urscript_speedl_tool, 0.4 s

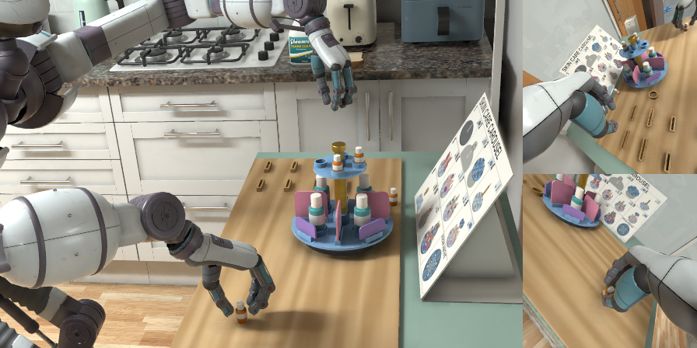R -104 773 1097, 5 100 2, 98 -5 18, 25, tips 21 35 153, 34 80 155, 9 80 155. L 125 606 1687, 0 100 0, -57 0 82, 24, tips 22 -36 153, 34 -80 155, 9 -80 154. Base. Camera 821, -4 42 90, 100 8 0

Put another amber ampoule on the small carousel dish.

speedl(in_tool([0.000, 0.000, 0.011, 0.00, 0.00, 0.00]), a=5) # right
rq_move(205) # right
set_thumb([0.000, 0.003, 0.000]) # right
set_index([0.000, -0.005, 0.000]) # right
set_middle([0.000, -0.006, 0.000]) # right
speedl(in_tool([0.000, 0.000, 0.000, 0.00, 0.00, 0.00]), a=5) # left
rq_move(203) # left
set_thumb([0.000, 0.000, 0.000]) # left
set_index([0.000, 0.000, 0.000]) # left
set_middle([0.000, 0.000, 0.000]) # left
set_base([0.000, 0.000, 0.000])
